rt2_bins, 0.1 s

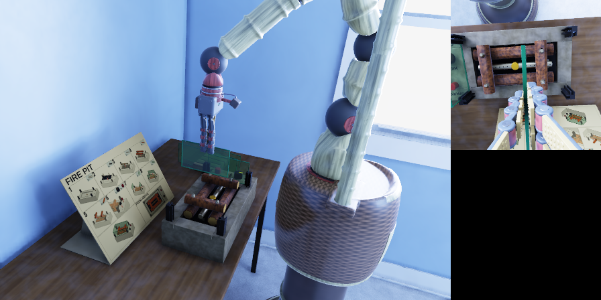R 413 200 328, 1 -1 -100, -13 99 -1, 4. Base. Camera -61 1087 793, 38 -82 -43, -89 -45 8

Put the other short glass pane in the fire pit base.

0 121 146 128 128 128 128 255 128 128 128
